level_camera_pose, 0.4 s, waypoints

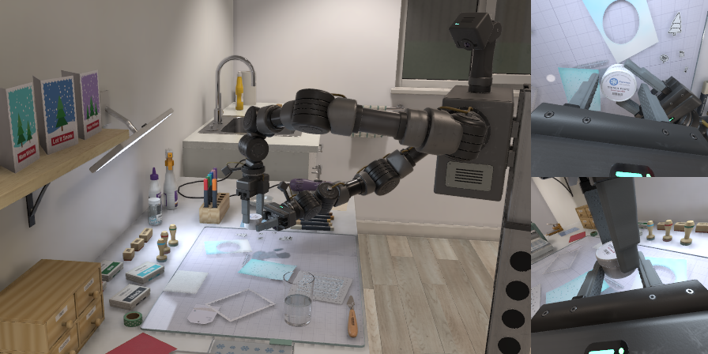R -27 585 1565, -80 10 -60, -60 -1 80, 49. L -30 557 1564, 0 100 0, 52 0 85, 64. Camera 1438, 0 27 96, 100 -1 0
R493646641420510440440499580049 L492639641500600500552500585064

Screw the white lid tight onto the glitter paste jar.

R493646641420510440440499580039 L493639641500600500552500585044
